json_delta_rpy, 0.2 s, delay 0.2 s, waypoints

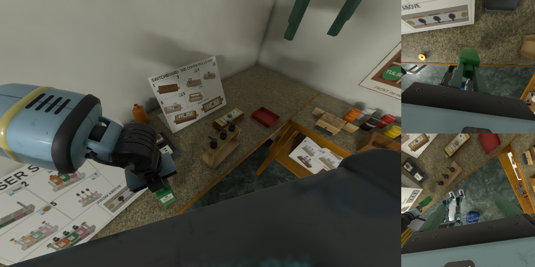R 438 -358 498, 0 0 -100, 0 -100 0, 110. L 319 61 160, -1 1 -100, 21 -98 -1, 22. Base. Head -15 50. Camera 147 -20 583, 62 -17 -77, -26 -97 0

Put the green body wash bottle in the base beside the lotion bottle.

{"right": {"position": {"x": 0.2, "y": 1.0, "z": -0.5}, "rotation": {"roll": -0.1, "pitch": 0.0, "yaw": 0.1}}, "left": {"position": {"x": 42.6, "y": 53.2, "z": 93.8}, "rotation": {"roll": 0.0, "pitch": 0.1, "yaw": 0.2}, "grip": 0.00}, "base": {"forward": -0.1, "left": 0.2, "turn_left": 0.0}}
